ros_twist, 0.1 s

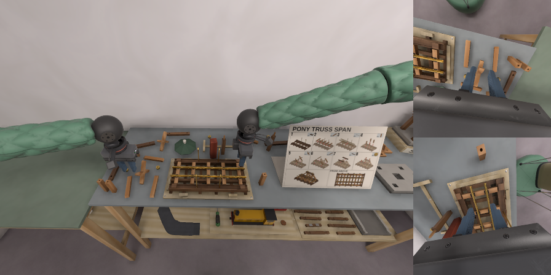R 598 -133 1038, 0 0 -100, -100 -1 0, 36. L 529 326 1051, 0 0 -100, 0 100 0, 28. Base. Head 1 43. Camera 146 5 1594, 73 2 -69, 3 -100 0

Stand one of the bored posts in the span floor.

right_twist: {linear: {x: -0.047, y: -0.227, z: 0.008}, angular: {x: 0.00, y: 0.00, z: 0.00}}
right_gripper: {position: 0.036}
left_twist: {linear: {x: 0.000, y: 0.000, z: 0.000}, angular: {x: 0.00, y: 0.00, z: 0.00}}
left_gripper: {position: 0.028}
cmd_vel: {linear: {x: 0.000, y: 0.000}, angular: {z: 0.00}}
head: {pan: 0.00, tilt: 0.00}
